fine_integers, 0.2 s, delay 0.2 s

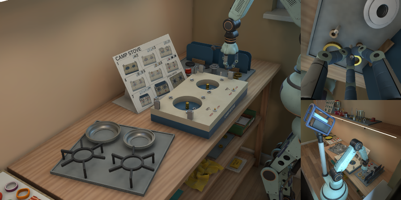R 416 -40 890, 1 0 -100, -3 -100 0, 1, tips 0 -7 145, 8 5 146, -9 5 146. Base. Camera -268 1684 1714, 51 -71 -49, -82 -56 -4
41592,-3985,89001,31399,-545,114,141,0,-668,14537,772,455,14577,-941,459,14573,0,0,0

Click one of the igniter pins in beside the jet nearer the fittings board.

41067,996,94230,30976,5254,49,1563,0,1182,13355,-1670,-904,12647,1524,-851,12738,2,-6,-2
